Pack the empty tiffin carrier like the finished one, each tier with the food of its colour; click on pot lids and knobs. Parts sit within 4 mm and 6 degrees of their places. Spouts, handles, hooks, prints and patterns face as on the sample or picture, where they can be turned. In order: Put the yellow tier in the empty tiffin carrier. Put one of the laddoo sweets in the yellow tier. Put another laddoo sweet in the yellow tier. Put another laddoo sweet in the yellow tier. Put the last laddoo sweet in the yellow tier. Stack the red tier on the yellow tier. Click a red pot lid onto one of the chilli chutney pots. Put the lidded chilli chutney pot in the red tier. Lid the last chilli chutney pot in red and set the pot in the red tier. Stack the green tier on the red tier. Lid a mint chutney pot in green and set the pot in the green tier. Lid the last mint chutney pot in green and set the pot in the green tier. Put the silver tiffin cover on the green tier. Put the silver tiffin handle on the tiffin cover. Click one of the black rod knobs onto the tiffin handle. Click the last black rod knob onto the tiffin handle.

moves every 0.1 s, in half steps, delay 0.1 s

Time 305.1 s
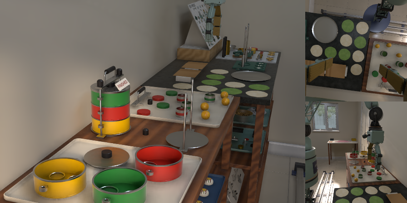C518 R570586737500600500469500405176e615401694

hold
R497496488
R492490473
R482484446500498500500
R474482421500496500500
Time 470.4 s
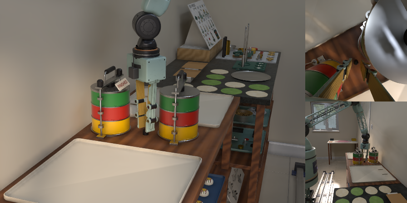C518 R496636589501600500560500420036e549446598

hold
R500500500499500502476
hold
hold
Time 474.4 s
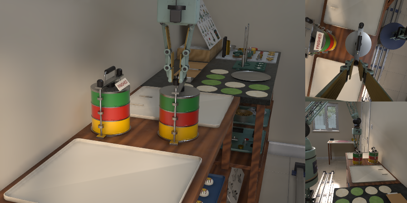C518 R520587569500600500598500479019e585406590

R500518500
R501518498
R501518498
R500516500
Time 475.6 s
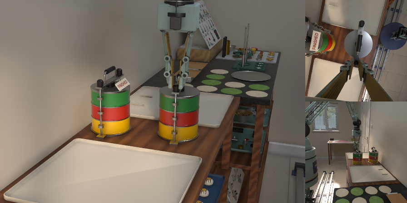C518 R520591569500600500598500479019e583408589

hold
R500500500
hold
hold
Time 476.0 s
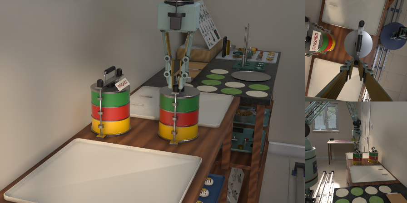C518 R520591569500600500598500479019e583408589

hold
R500500500500500500511
hold
hold
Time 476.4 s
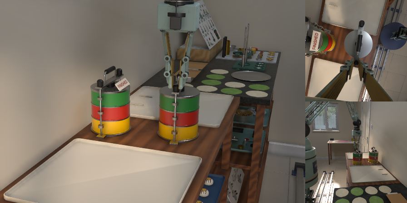C518 R520591569500600500598500479019e583408589

hold
hold
hold
R503482499
R507462499
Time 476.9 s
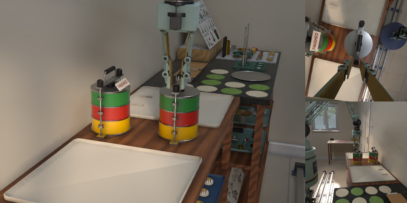C518 R520591569500600500598500479030e583408589

R520444500
R533436499500500500539
R548428506
R555424513
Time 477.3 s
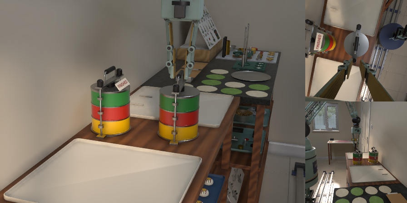C518 R525579569499600500598501479038e595398592

R553430519
R544442519
R534460517
R522478514
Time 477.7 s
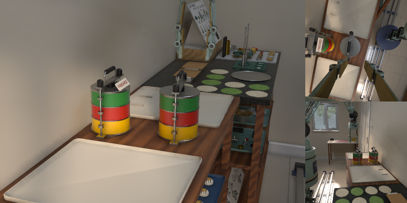C518 R536565573498600499598502479069e609388597

R510492507
hold
hold
hold
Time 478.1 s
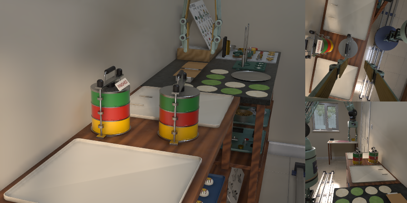C518 R538563574499600500598501479069e610387598

hold
hold
hold
hold
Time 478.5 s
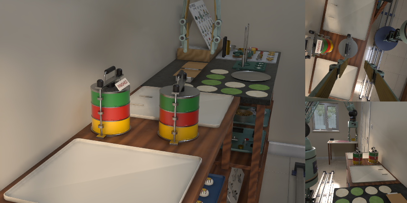C518 R538563574500600500598500479069e610388597

hold
hold
hold
hold
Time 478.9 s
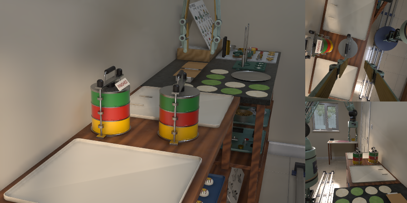C518 R538563574500600500598500479069e610388597

done
